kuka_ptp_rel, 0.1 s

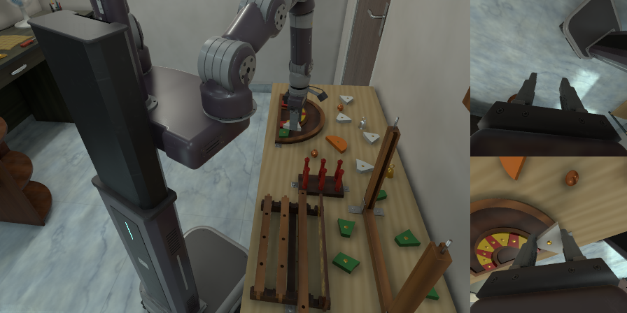R joints -2 65 -1 106 -1 11 -102, 447 -178 85, 0 0 -100, -97 -25 0, 48. L joints 65 25 36 128 0 -9 65, 151 384 151, 0 0 -100, -76 -65 0, 47. Torso joints 796. Base. Camera -438 -603 745, 59 48 -65, 60 -80 -4

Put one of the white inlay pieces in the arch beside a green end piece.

R: PTP_REL {A1 -0.31, A2 1.04, A3 -0.17, A4 -1.96, A5 -0.16, A6 0.80, A7 -7.39}
R: GRIP(43.6)
